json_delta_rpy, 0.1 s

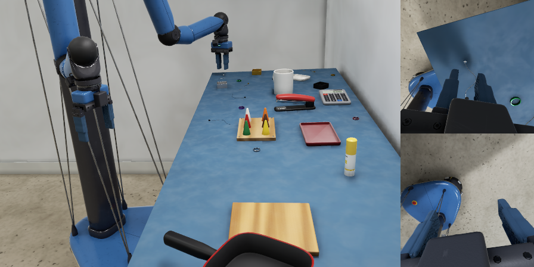R 330 -390 968, 0 0 -100, 0 -100 0, 94. L 203 626 909, 0 -1 -100, 100 -5 0, 28. Base. Camera 1145 -1164 1370, -49 79 -37, 86 50 -7

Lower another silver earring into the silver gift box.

{"left": {"position": {"x": -1.4, "y": 3.7, "z": -5.7}, "rotation": {"roll": 0.3, "pitch": 0.0, "yaw": 0.7}}}
